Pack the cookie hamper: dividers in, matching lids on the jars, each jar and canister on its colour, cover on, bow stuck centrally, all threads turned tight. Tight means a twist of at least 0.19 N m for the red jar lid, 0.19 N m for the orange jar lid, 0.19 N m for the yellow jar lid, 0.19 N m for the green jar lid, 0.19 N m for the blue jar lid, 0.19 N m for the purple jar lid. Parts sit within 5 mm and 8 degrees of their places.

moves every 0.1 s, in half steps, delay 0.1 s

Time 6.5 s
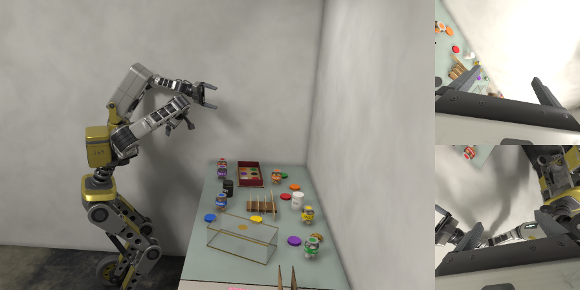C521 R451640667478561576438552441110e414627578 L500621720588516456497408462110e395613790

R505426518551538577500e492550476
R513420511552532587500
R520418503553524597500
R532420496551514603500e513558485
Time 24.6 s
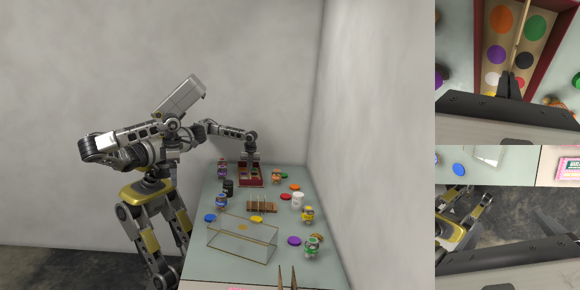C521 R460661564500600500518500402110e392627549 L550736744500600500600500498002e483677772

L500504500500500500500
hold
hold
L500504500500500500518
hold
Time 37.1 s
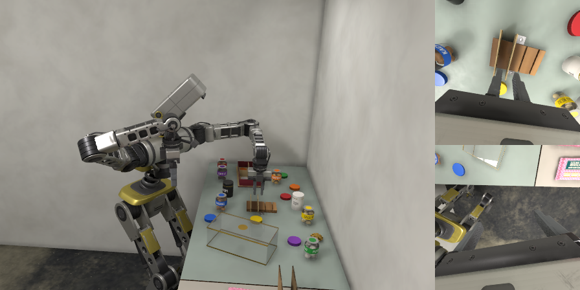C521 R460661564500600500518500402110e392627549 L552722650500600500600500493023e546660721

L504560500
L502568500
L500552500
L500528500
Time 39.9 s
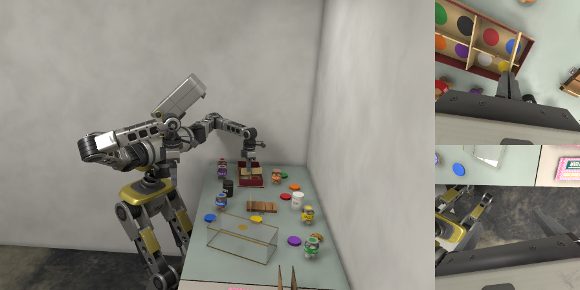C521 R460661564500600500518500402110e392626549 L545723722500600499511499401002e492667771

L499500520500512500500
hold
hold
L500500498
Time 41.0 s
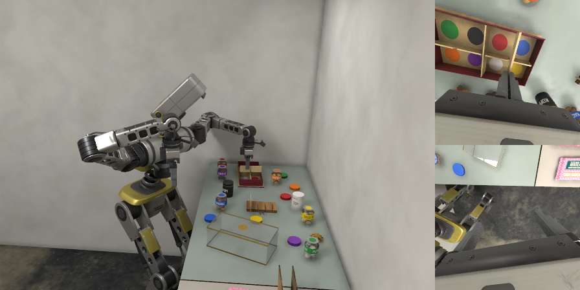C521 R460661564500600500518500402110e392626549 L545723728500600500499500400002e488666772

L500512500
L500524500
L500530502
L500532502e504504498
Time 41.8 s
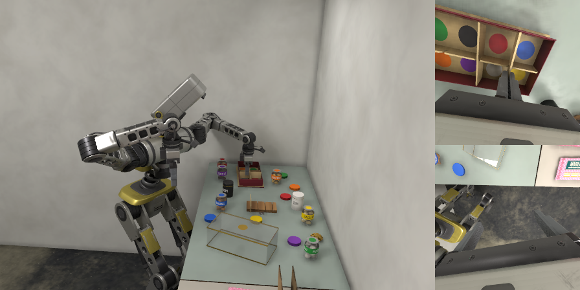C521 R460661564500600500518500402110e392627549 L545733728500600500499500400002e489667772

L500520500e506500498
L500514500e502500500
Le500504500
hold
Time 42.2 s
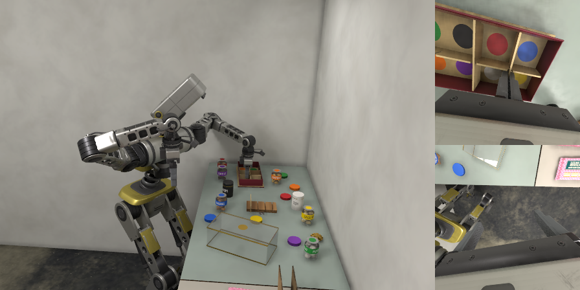C521 R460661564500600500518500402110e392627549 L545737728500600500499500400002e490667772

hold
hold
L500504500500500500518
hold
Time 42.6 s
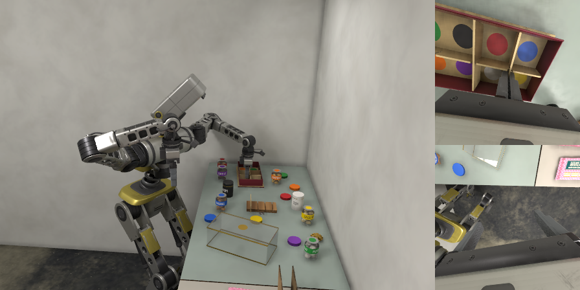C521 R460661564500600500518500402110e392627549 L545737728500600500498500400004e490667772

hold
hold
L500492500
L500482500
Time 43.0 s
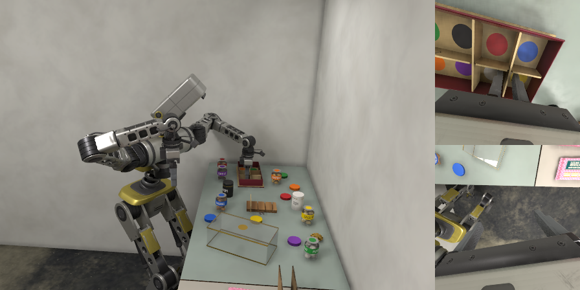C521 R460661564500600500518500402110e392627549 L545737728500600500498500400020e490667772

L500462498500498500500
L500434496
L501424480500490500500e506500500
L499428456500476500500e528504494
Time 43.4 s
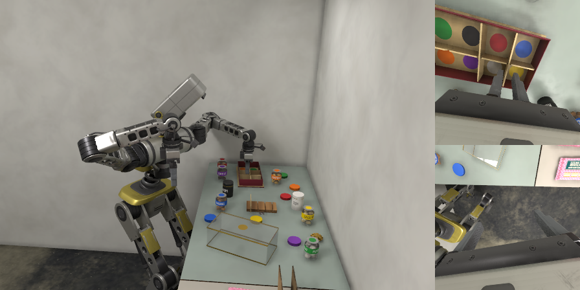C521 R460661564500600500518500402110e392627549 L545726727500600500500500400020e488666772

L499446426500460500500e559500484
L499470398500444500500e585496474
L498490382500434502503
L498496376500430502500
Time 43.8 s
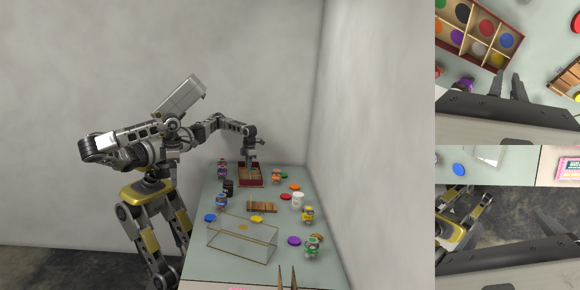C521 R460661564500600500518500402110e392627549 L545717709500600500534500406020e500666769

L496500374500428500500
L498500374500428500500
L498502376498428500500
L498502376498430500500
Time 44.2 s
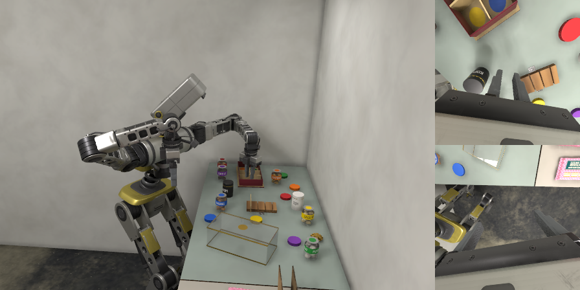C521 R460661564500600500518500402110e392627549 L544717682500600501577501436023e525663754

L496506380500432500500
L497516386500436500500e561490394
L498520408498448500500
L500520440498466500500
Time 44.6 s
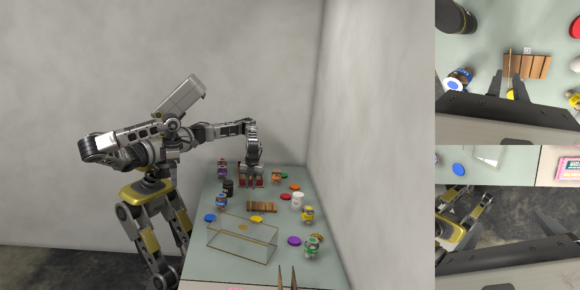C521 R460661564500600500518500402110e392627549 L543719656500600501598501480023e543661730

L500516470498482500500
L499508488498492500500
hold
hold
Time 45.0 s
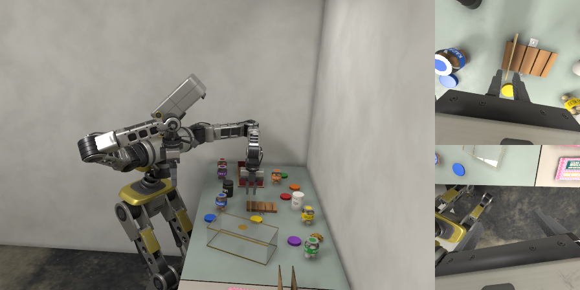C521 R460661564500600500518500402110e392627549 L543722650499600500600501492023e546661722

hold
hold
L502518502
L504538500502500498500
L504558500
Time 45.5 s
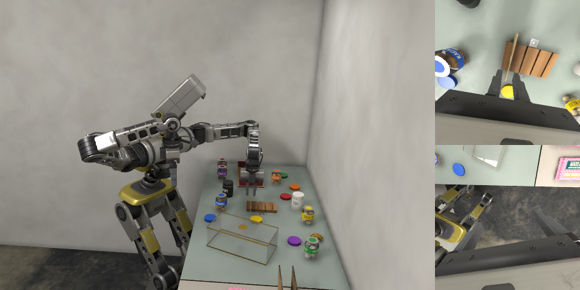C521 R460661564500600500518500402110e392627549 L543723650499600500600501492023e546662722

L502568498500500500500
L502554500
L502530500
L500510500
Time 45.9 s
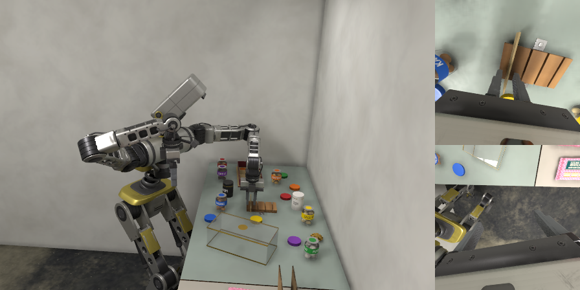C521 R461661564500600500518500402110e392627549 L544736650500600500600500492023e546667721

L500502500500500500477
hold
hold
hold
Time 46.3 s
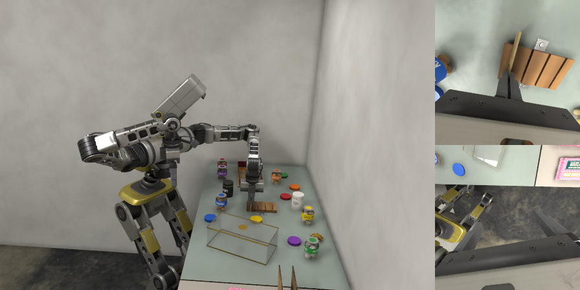C521 R460661564500600500518500402110e392627549 L544737650500600500600500492002e546667720

L500496500
L500486500
L500474502
L501456508500496500500
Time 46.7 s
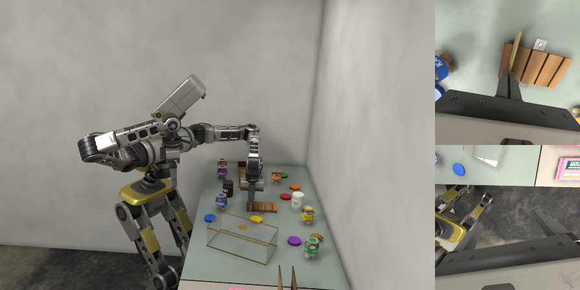C521 R460661564500600500518500402110e392627549 L544735650500600500600500492002e546667721

L501442522500490500500
L505448550500478500500
L509464580500466500500
L511482604500456500500
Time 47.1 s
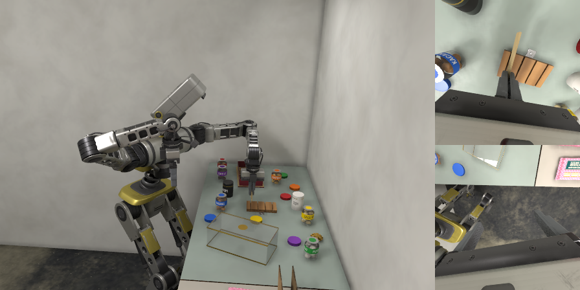C521 R460661564500600500518500402110e392627549 L545724658500600500600500504002e544663728

L512496619500450500500
L512500623500448500500
L512500623502448500500
L512500623502446502500
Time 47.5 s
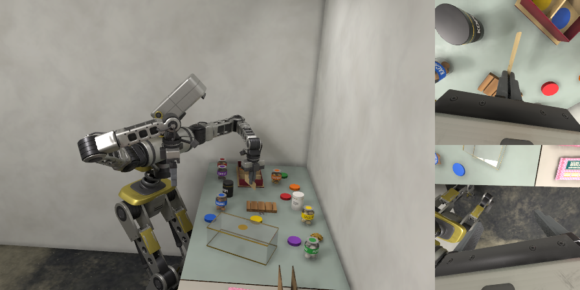C521 R460661564500600500518500402110e392627549 L547723684500600499591500541002e529663750

Re502500500 L514500625500446500500e402508569
L514500625500446500500e401512557
L514502623502446500500e411508544
L512502623502448500500e418506531
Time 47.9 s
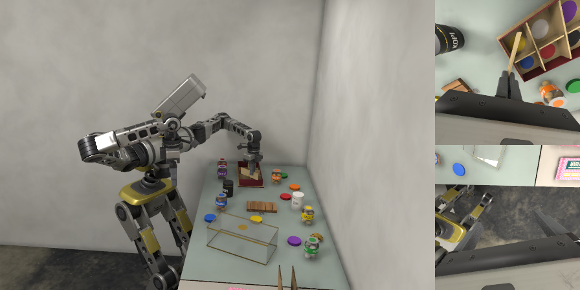C521 R460661564500600500518500402110e393627549 L550723711500600499567500574002e507665766

L512500625502448500500
L514498625500446500500
L514500623500446500500
L511500613502450500500e464502506
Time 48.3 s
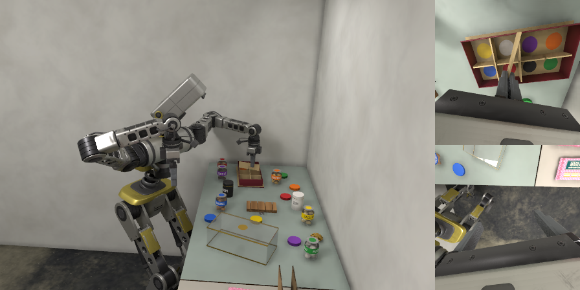C521 R460661564500600500518500402110e392627549 L553723739500600499532501595002e490665772

L511500602502456500500e476506504
L509498574500470500500e488508501
L505498544500482500500e496504500
L501500520502492500500e500500500
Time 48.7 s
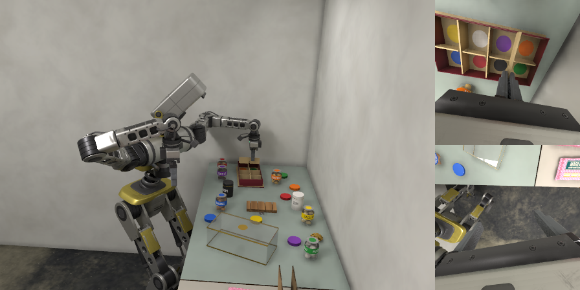C521 R460661564500600500518500402110e392626549 L555722758500600499504501600002e484666773

Le500500500
hold
hold
L500512498
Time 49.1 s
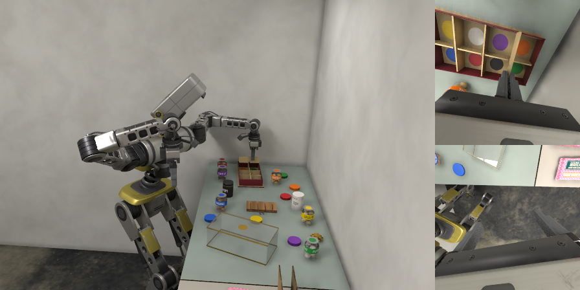C521 R460661564500600500518500402110e392626549 L555723760500600500501500600002e484666773

L500524498
L500532498
L502534500
L502532500
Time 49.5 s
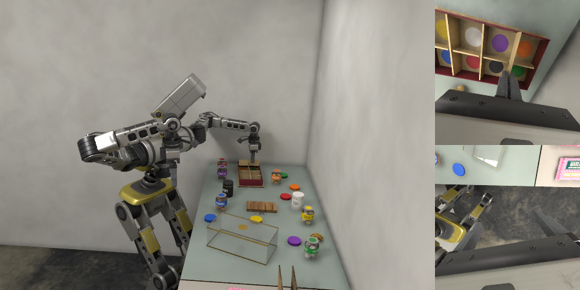C521 R460661564500600500518500402110e392626549 L555728759500600500501500600002e484667773

L500530500
L500530500
L500528500
L500520500
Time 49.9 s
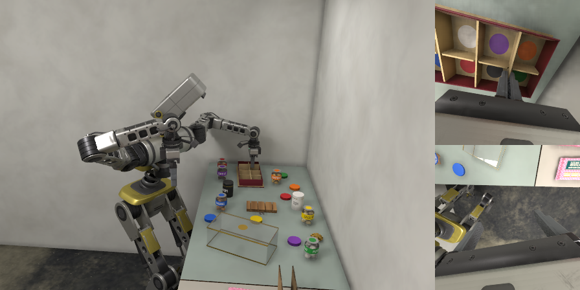C521 R460661564500600500518500402110e392626549 L555735759500600500502500600002e485667773

L500512500
L500506500
hold
hold
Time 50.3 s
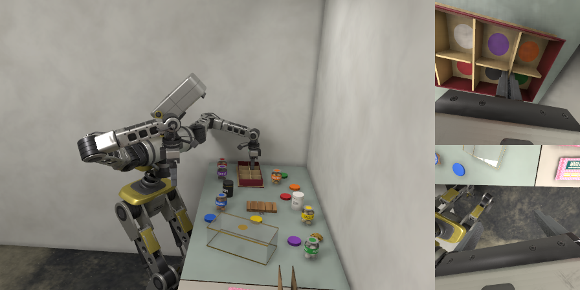C521 R460661564500600500518500402110e392626549 L555737759500600500502500600002e486667773

L500502500500498498518
hold
L500500500500500500500
hold
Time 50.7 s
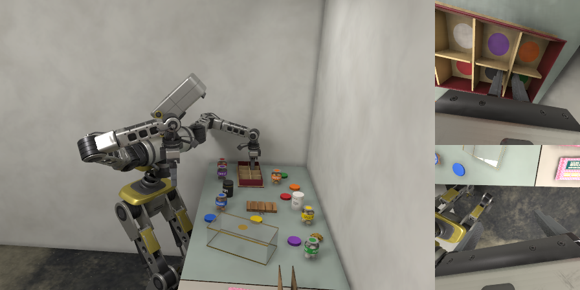C521 R460661564500600500518500402110e392626549 L555737759500600500501500600020e486667773

L500492500
L500482500
L500460500e494502500
L500434500
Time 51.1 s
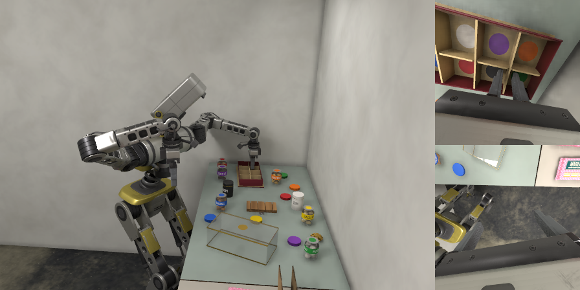C521 R460661564500600500518500402110e392626549 L555734759500600500501500600020e485667773

L508418493500498500500
L523414478500492500500
L545424457500484500500
L566446440500476500500e579496483
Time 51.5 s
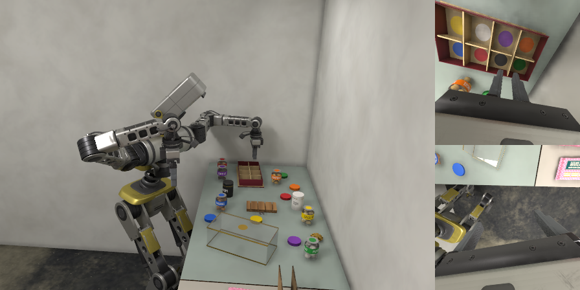C521 R460661564500600500518500402110e392626549 L559717756501600500497500600020e487665773

L583472424500470502500e600500469
L591490418500466502500
L593498416500466500540
L593502416500466498540
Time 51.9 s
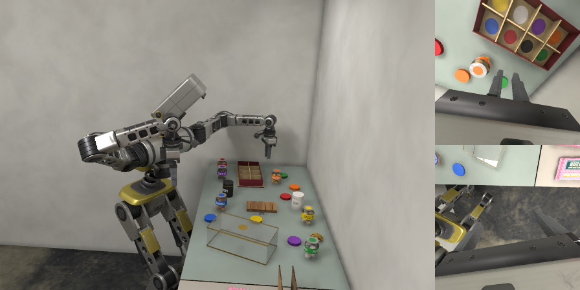C521 R461661564500600500518500402110e392627549 L577711740499600500474500596023e507664766

L593510416500466498535
L593526416500466498500
L591546418500468500500
L585566424500470500500
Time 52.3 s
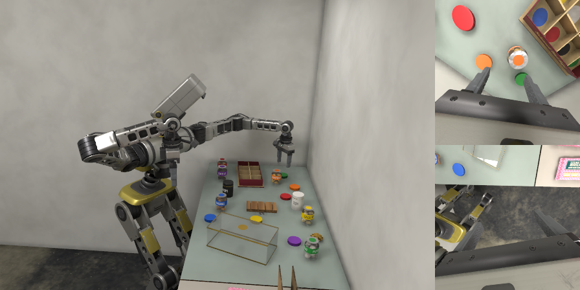C521 R460661564500600500518500402110e392627549 L597715721500600500450500587073e528663751

L568566441500474498500
L544548463500484498500
L523526480500492498500
L510510493
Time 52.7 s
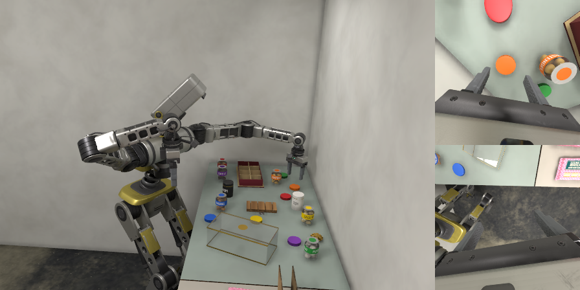C521 R460661564500600500518500402110e392627549 L610727709499600500437499577073e541666733

hold
L500500502500500498500
hold
hold
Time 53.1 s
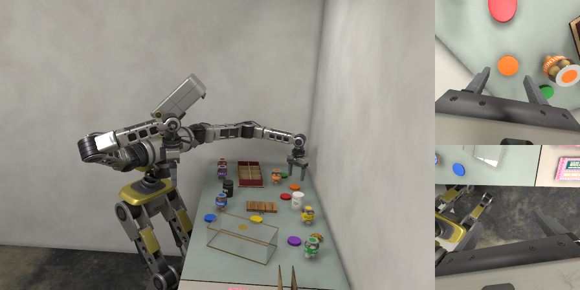C521 R460661564500600500518500402110e392627549 L610727709500600500436500577073e542666732

L500520502
L500540504e504506496
L500560502e503512492
L500566500
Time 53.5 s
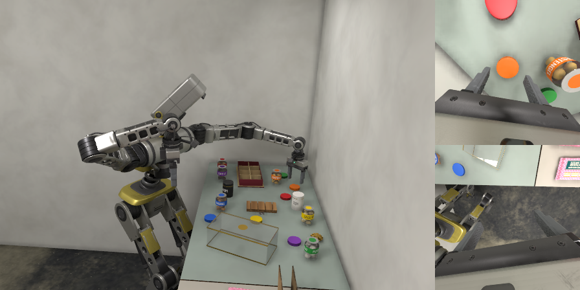C521 R460661564500600500518500402110e393627549 L610733710500600500436500577073e542667731

L500554500
L500528502
L500510500
L500502500500500500460
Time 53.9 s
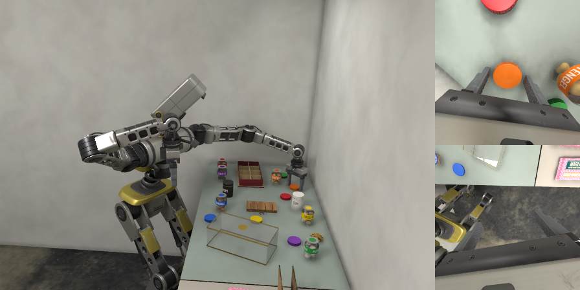C521 R460661564500600500518500402110e393627549 L610743710500600500436500577073e543671729

L500500500500500500460
L500500500500500500460
L500500500500500500490
L502498500500498500490
L503490508500490500490
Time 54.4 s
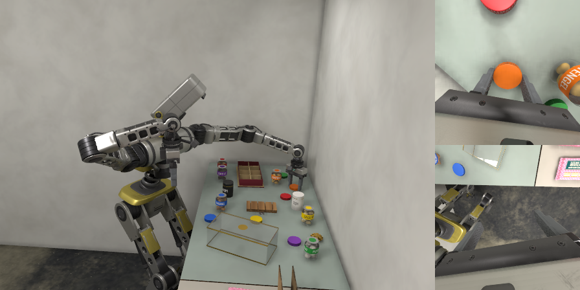C521 R460661564500600500518500402110e393627549 L610743710500600500436500577056e543671729

L505476518500480500500
L508456534500462500500
L507436548500442500500
L492420559500428500500
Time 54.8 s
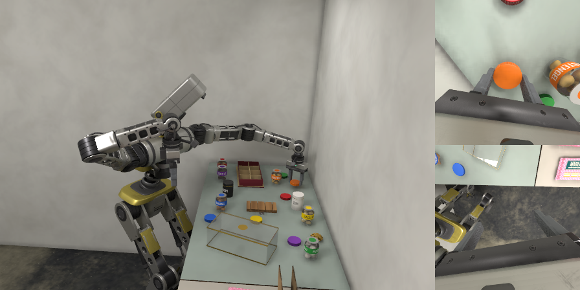C521 R460661564500600500518500402110e393627549 L612736715500600500420500561056e542669730

L472412560500420500500
L443412554500416502500
L419420545500416502500
L404442536500422500500
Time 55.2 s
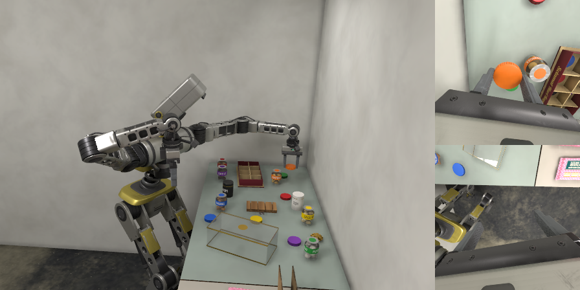C521 R460661564500600500518500402110e393627549 L603717727500600500400500504056e535664743

L402466526500432502500
L423490515498452502500
L452506507498472502500
L478510503500488502500
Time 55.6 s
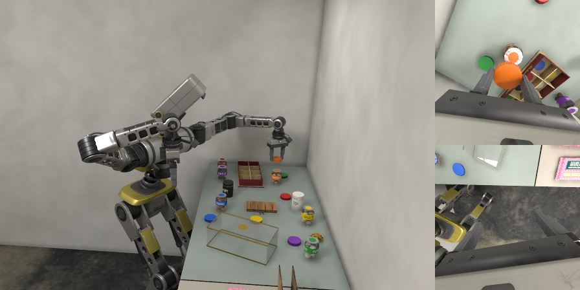C521 R460661564500600500518500402110e393627549 L585711732501600500408501461056e519663759

L492504501
hold
hold
L507514488500496500500
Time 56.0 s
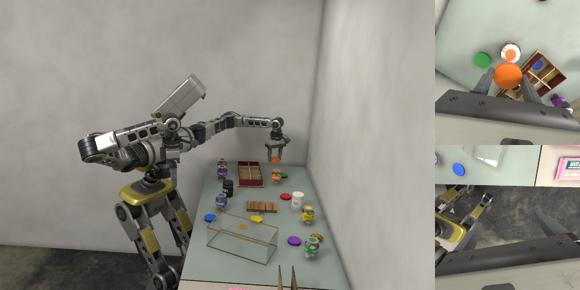C521 R460661564500600500518500402110e393627549 L583712733500600500409500458056e517663761

L512528475500494500500
L514542467500494500500
L514550467500492500500
L509548479
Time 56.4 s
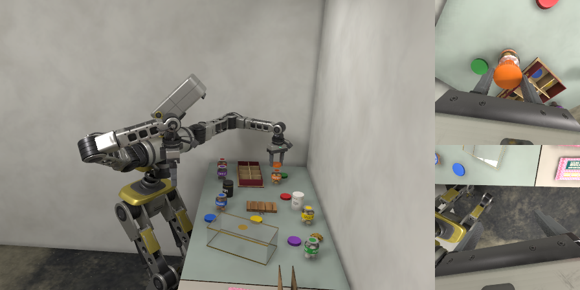C521 R460661564500600500518500402110e393627549 L585718727500600500411500454056e520663759

L503538492
L500526500
L500516500498506500500
L500514500500532500500
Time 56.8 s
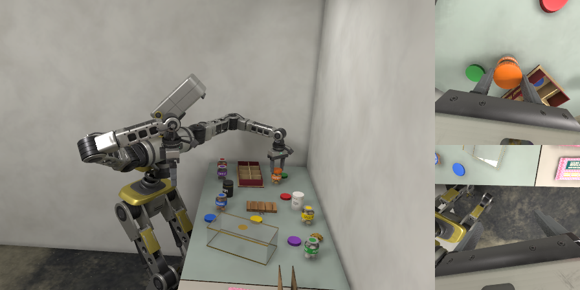C521 R460661564500600500518500402110e393627549 L586725725501600500412501453056e522663757

L500516500500562500500
L502516502500588502500
L502516502500604502500
L502516502502608500500
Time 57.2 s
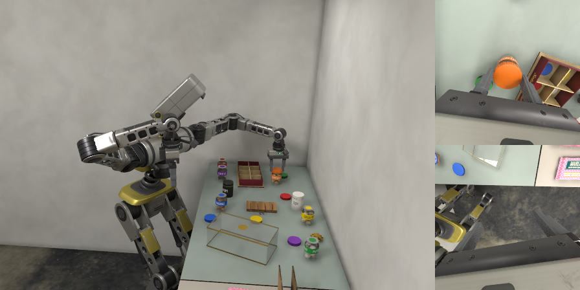C521 R460661564500600500518500402110e392627549 L586725725500600500400500502056e522663757

L502516502502610500500
L502516502502610500500
L502516500500610500500
L502516500500610500500
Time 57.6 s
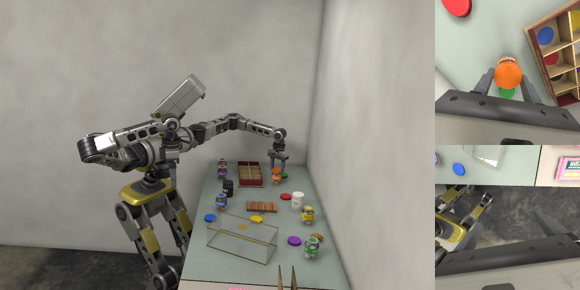C521 R460661564500600500518500402110e392627549 L587725725500600500433500574056e522663757

L502516500502610500500
L500516500502610500500
L500516500500610500500
L500516500500610500500
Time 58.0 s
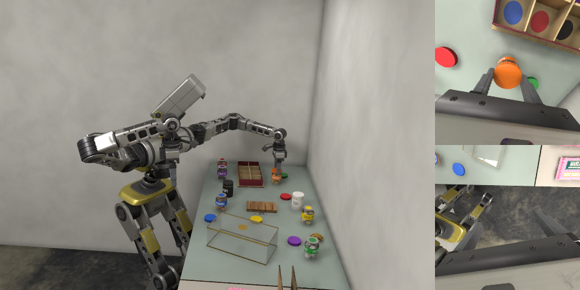C521 R460661564500600500518500402110e393627549 L587725725500600500508500600056e522663757

L500516500502610500500
Re500498500 L500516500502610500500e500508500
L500516500502610500500
L500516500502616500500
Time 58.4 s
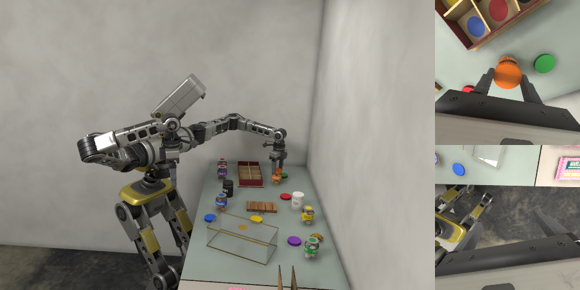C521 R460661564500600500518500402110e392627549 L587725725500600500576500565056e522663757

L498514502502614500500
L498514502502610500500
L498516502502610500500
L498516502502610498500
